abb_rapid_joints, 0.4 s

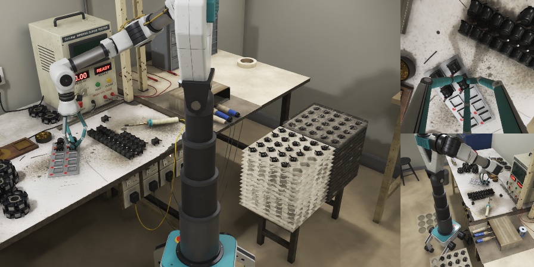R joints 51 31 -73 71 -119 76 79, 530 -128 793, -2 1 -100, -76 65 3, 15, tips 0 -20 198, 3 2 198, -17 9 199. Torso joints 513. Base. Camera -202 1388 1785, 12 -85 -51, -99 -14 0
MoveAbsJ [50.9,30.9,-73.1,71.1,-118.9,75.8,79.0], vmax, fine, tool0;
g_MoveTo 15.3;
Set_thumb [0.0,-19.5,198.4];
Set_index [3.2,2.0,198.0];
Set_middle [-16.5,9.0,198.9];
Set_torso [512.5];
Set_base [0.0,0.0,0.0];

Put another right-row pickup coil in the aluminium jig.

MoveAbsJ [50.5,31.2,-72.9,71.1,-118.7,75.1,78.6], vmax, fine, tool0;
g_MoveTo 16.6;
Set_thumb [0.0,-20.8,198.6];
Set_index [4.0,2.6,197.9];
Set_middle [-17.6,9.3,198.9];
Set_base [-0.1,0.1,0.0];
